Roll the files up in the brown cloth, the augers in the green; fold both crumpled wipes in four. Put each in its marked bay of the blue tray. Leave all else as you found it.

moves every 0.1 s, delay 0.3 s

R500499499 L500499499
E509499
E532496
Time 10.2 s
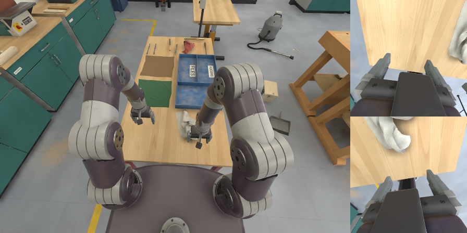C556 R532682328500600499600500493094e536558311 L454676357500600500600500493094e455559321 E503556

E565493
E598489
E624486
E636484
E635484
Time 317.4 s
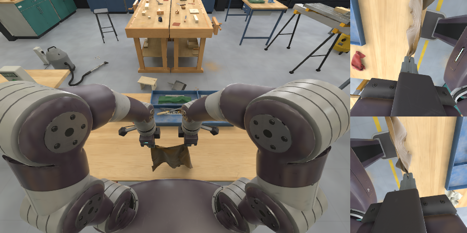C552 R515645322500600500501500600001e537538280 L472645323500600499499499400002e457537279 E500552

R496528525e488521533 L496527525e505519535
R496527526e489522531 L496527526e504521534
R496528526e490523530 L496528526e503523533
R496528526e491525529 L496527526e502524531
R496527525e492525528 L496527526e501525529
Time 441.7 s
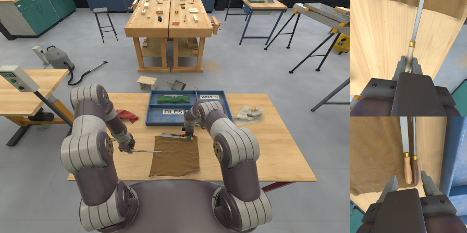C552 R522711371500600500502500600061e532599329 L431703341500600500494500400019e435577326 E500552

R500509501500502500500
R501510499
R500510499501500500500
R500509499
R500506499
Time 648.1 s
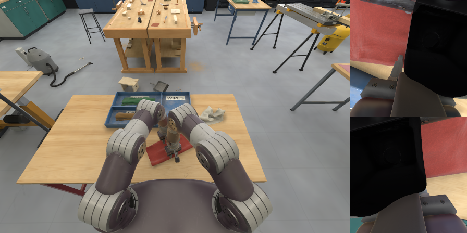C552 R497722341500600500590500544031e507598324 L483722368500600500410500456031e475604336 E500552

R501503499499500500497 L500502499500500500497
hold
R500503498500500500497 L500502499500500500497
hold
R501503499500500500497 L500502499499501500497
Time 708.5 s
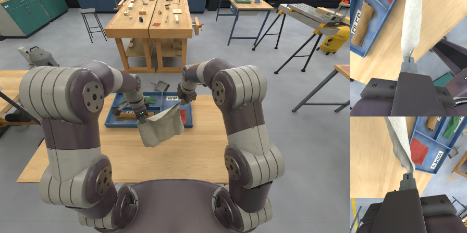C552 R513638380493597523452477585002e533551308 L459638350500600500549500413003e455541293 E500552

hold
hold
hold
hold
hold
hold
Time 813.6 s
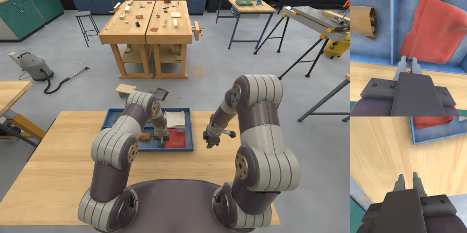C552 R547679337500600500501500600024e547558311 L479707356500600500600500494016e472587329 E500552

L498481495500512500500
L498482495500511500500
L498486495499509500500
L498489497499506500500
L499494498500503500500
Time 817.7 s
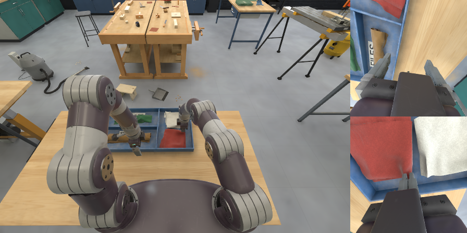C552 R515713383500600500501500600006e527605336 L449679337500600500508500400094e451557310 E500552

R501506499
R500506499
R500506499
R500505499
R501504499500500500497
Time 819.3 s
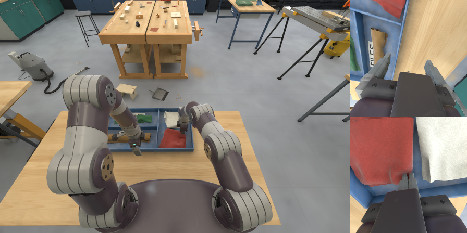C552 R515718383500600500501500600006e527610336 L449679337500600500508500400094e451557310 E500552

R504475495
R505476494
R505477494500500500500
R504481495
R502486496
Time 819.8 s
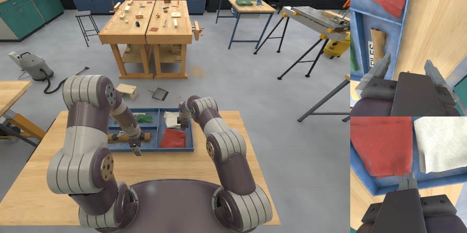C552 R515707382500600500501500600006e527599335 L449679337500600500508500400094e451557310 E500552

R501492497
hold
hold
hold
R504495493500500500540
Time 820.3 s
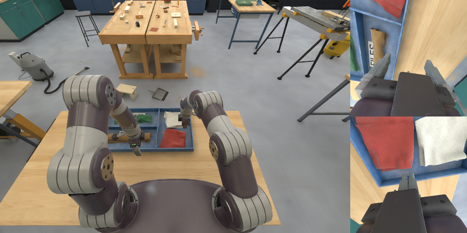C552 R517698380500600500501500600006e528591333 L449679337500600500508500400094e451557310 E500552

R508490486500500500540
R511483479500500500540 L501499498
R514480473500500500540
R516478471500500500540
R517479471499500500515
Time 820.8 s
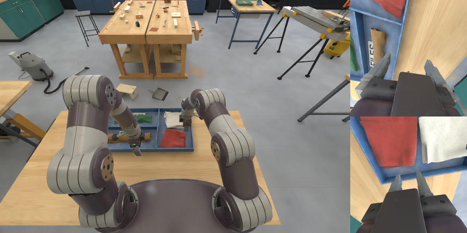C552 R519695376500600500501500600046e529587332 L449679337500600500508500400094e451557310 E500552

R519484470499500500500
R522488470
R523490470
R523491469
R524491469
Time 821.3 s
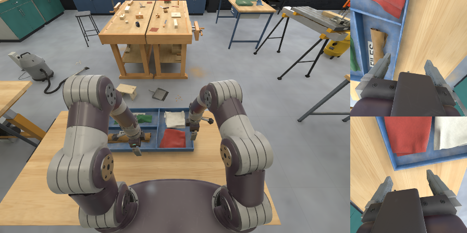C552 R528685361500600501501499600094e534571324 L450679337500600500508500400094e451557311 E500552

R524490470
R525492470
R525494472
R521495477
R516497484
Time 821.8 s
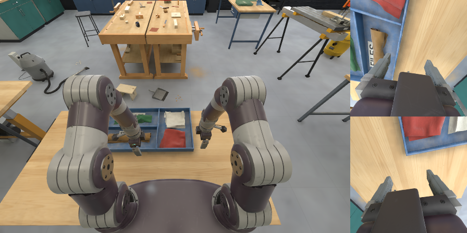C552 R540680345500600501501499600094e542562315 L449679337500600500508500400094e451557311 E500552

R509499491
hold
R500499499
hold
B499500500
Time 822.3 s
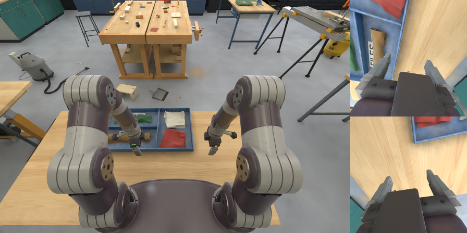C552 R548679336500600500501500600094e548558310 L449679337500600500508500400094e451557311 E500552

B493500500
B482500500
B469500501
B457500501
B448500501
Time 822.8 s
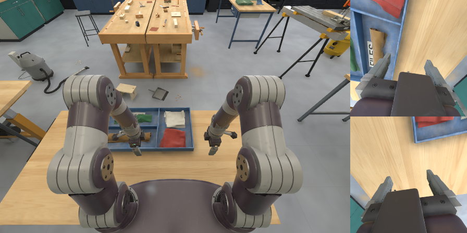C552 R548679336500600500501500600094e548557309 L449679336500600500508500400094e451557310 E500552

B442500500
B438500501
B437500501
B439500501
B443500500
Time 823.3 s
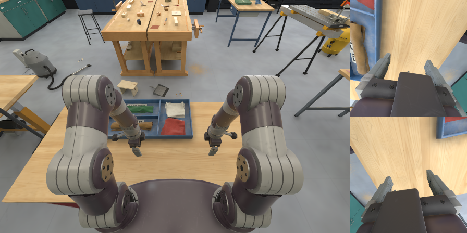C552 R548679336500600500501500600094e548557310 L449679336500600500508500400094e451557310 E500552

B451500501
B461500501
B473500500
B485500500
hold
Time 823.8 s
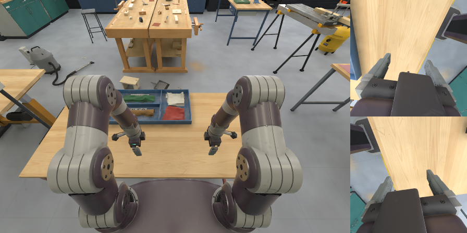C552 R548679337500600500501500600094e548558312 L449679338500600500508500400094e451557312 E500552

hold
hold
hold
hold
hold
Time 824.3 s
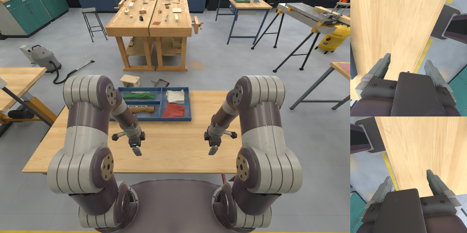C552 R548679336500600500501500600094e548558310 L449679337500600500508500400094e451557310 E500552

hold
hold
hold
hold
hold
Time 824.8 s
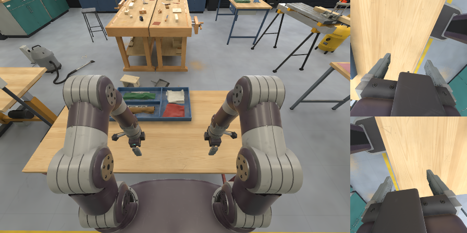C552 R548679337500600500501500600094e548557310 L449679337500600500508500400094e451557311 E500552

hold
hold
hold
hold
hold
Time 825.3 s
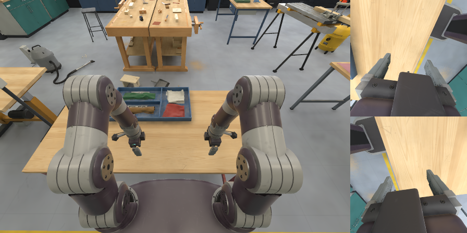C552 R548679336500600500501500600094e548557310 L449679337500600500508500400094e451557311 E500552

hold
hold
hold
hold
hold
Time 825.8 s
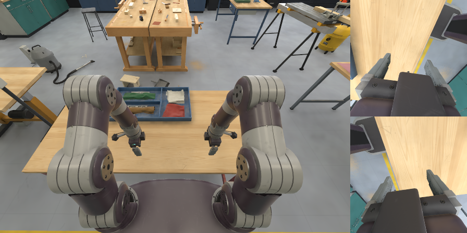C552 R548679336500600500501500600094e548557310 L449679337500600500508500400094e451557311 E500552

hold
hold
hold
hold
hold
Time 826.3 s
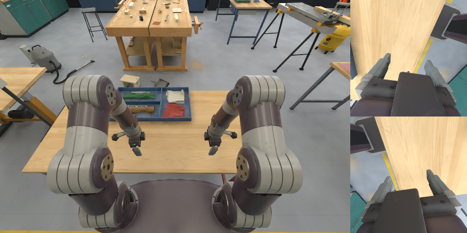C552 R548679336500600500501500600094e548557310 L449679337500600500508500400094e451557311 E500552

done
